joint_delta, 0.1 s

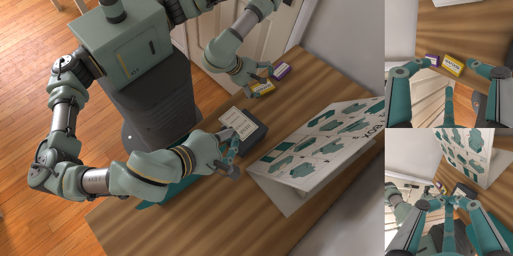R joints 103 31 -72 75 -76 83 -60, 572 -28 283, 8 83 -55, -6 -55 -83, 0, tips 0 -7 146, 6 5 147, -7 5 146. L joints 123 30 -112 126 -138 135 -18, 435 251 113, 27 58 -77, 63 -71 -32, 79, tips 0 47 146, 41 -24 146, -42 -23 147. Torso joints 204. Base. Camera 695 -210 804, -36 23 -90, 65 75 -7

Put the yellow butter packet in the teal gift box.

R501500500499500501499500t500504499i496498498m504498498 L513563422487469511513501t500500500i500500500m500500500 B500500500
